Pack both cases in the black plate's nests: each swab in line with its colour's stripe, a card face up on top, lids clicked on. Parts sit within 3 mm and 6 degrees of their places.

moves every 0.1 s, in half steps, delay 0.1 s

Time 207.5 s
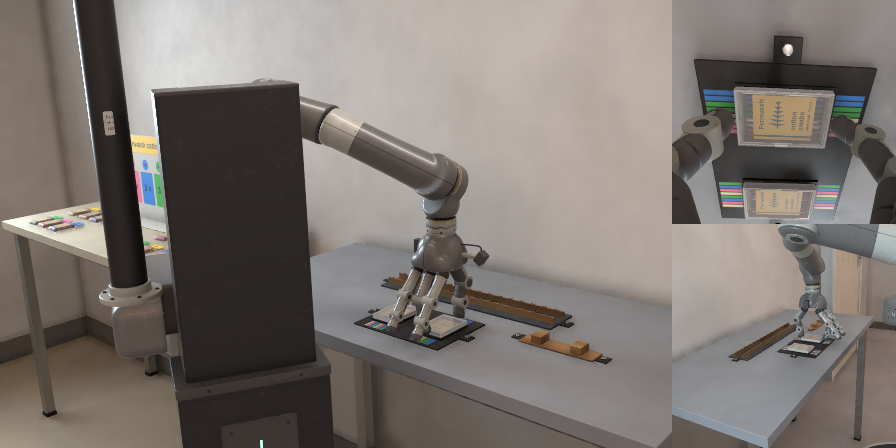C514 R545637593499600499429499430087t500443676i530618663m500553678r470619662e463532634

Rt500498500i500505496r500504496
Ri500506495r500504497
Rr500503497
Rr500505496
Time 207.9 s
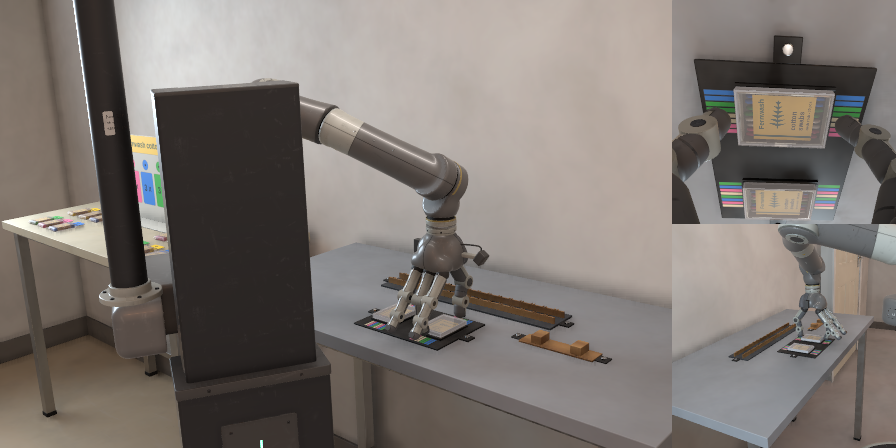C514 R545637593499600499429499430093t500441676i530624658m500557678r470620661e463532634

Ri500501499r500505496
hold
R499498498r500501499
R499488498i500502498r500501499
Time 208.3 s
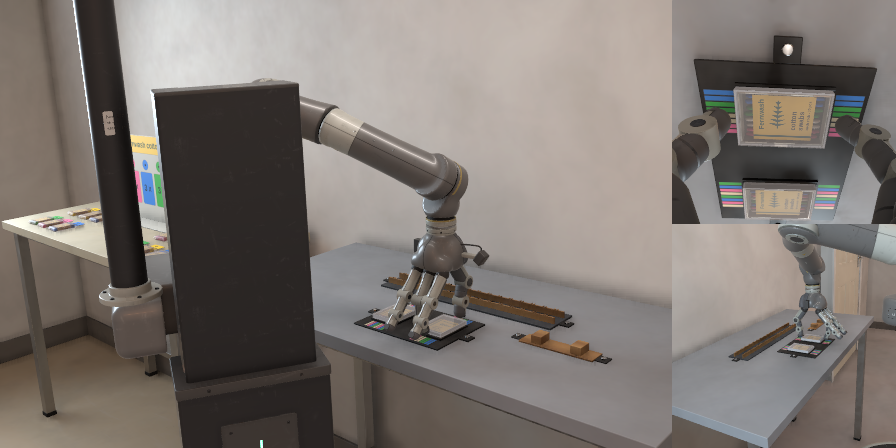C514 R545637593499600499429499430093t500441676i530623659m500557678r470624658e463532634

R499478498498500501500
R500482500r500502498
hold
hold
